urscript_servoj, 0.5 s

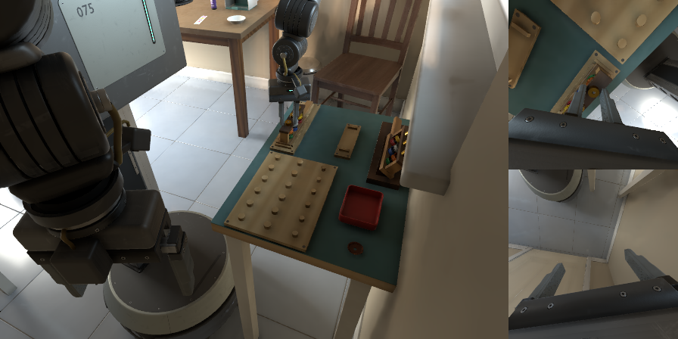R joints 132 46 -126 110 -77 24 -150, 480 -369 273, 0 0 -100, 88 47 0, 110. L joints 99 42 -121 132 -67 -10 -64, 382 278 72, 0 0 -100, -87 -49 0, 27. Torso joints 691. Camera 696 -455 588, -39 64 -66, 88 48 -5
servoj([2.2968, 0.8111, -2.2049, 1.9283, -1.3355, 0.4219, -2.6156]) # right
rq_move(0) # right
servoj([1.7361, 0.7253, -2.1052, 2.3056, -1.1671, -0.1829, -1.1231]) # left
rq_move(193) # left
set_torso([0.691])

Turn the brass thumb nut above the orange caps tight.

servoj([2.2981, 0.8115, -2.2050, 1.9281, -1.3366, 0.4229, -2.6162]) # right
servoj([1.7360, 0.7274, -2.1003, 2.3089, -1.1709, -0.1821, 0.0994]) # left
set_torso([0.690])
